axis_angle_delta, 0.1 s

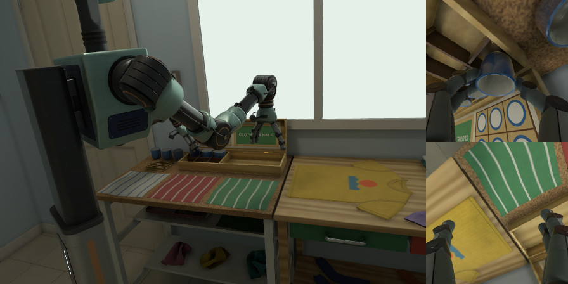R 607 -129 205, 0 0 -100, 0 100 0, 126, tips 0 -75 146, 12 74 147, -12 74 147. L 593 392 89, 37 -15 -92, 37 93 0, 51, tips 0 34 145, 12 -34 146, -12 -35 146. Base. Camera -257 -913 599, 57 76 -30, 77 -62 -10

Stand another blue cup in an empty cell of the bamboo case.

right position: 0.0 0.0 0.0; rotation: 0.87 -0.47 -0.14 0.1
left position: -0.1 0.0 -1.1; rotation: 0.91 -0.42 0.04 0.1; gripper: 3.7; thumb: 0.0 -1.6 -0.4; index: 0.0 1.2 -0.2; middle: 0.0 1.3 -0.2
base: 0.0 0.0 0.0
